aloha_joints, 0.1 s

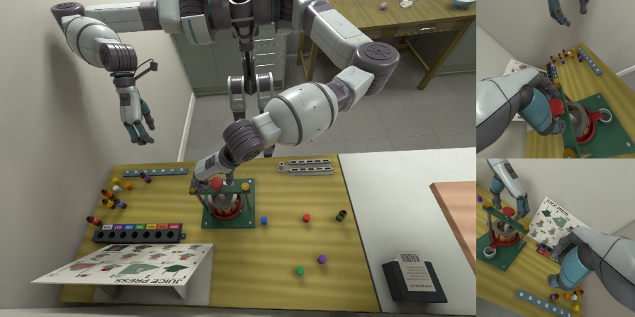R joints 152 80 -134 132 70 -67 56, 539 -352 346, -1 0 -100, 100 -2 -1, 40, tips 21 28 153, 34 89 155, 9 88 154. L joints 97 24 -87 86 101 -58 -25, 710 -107 259, 0 1 -100, -13 99 1, 59, tips 21 -18 153, 34 -98 155, 9 -98 155. Torso joints 550. Base. Camera 1045 53 899, -55 -11 -82, -2 99 -13
[1.696, 0.426, -1.510, 1.494, 1.757, -1.011, -0.442, 0.50, 0.021, -0.018, 0.153, 0.034, -0.098, 0.155, 0.009, -0.098, 0.155, 2.649, 1.404, -2.344, 2.308, 1.216, -1.165, 0.979, 0.34, 0.021, 0.028, 0.153, 0.034, 0.089, 0.155, 0.009, 0.088, 0.154, 0.550, 0.000, 0.000, 0.000]

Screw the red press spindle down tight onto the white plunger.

[1.753, 0.461, -1.597, 1.602, 1.559, -0.898, -0.008, 0.50, 0.022, -0.018, 0.153, 0.034, -0.098, 0.155, 0.009, -0.098, 0.155, 2.647, 1.404, -2.346, 2.307, 1.215, -1.164, 0.979, 0.34, 0.021, 0.028, 0.153, 0.034, 0.088, 0.154, 0.009, 0.088, 0.155, 0.550, 0.000, 0.000, 0.000]
